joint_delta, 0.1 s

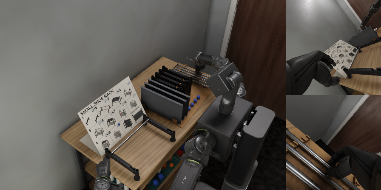R joints 84 59 -118 39 80 -53 82, 516 -682 36, 7 7 -100, 5 -100 -7, 17, tips 13 24 104, 20 54 105, 5 53 105, -8 34 56, -18 33 50. L joints 120 107 -120 91 150 -65 -76, 400 459 202, 30 -46 -83, -60 59 -55, 31, tips 9 -18 104, 17 -61 105, 3 -61 105, -8 -34 56, -18 -33 50. Torso joints 692. Base. Camera -214 1020 1407, 44 -60 -67, -81 -59 0

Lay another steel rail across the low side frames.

R486492504488505508500501t500500500i500500500m500500500r500500500l500500500 L500500500500500500500499t500501500i500500500m500500500r500500500l500500500 B500500500
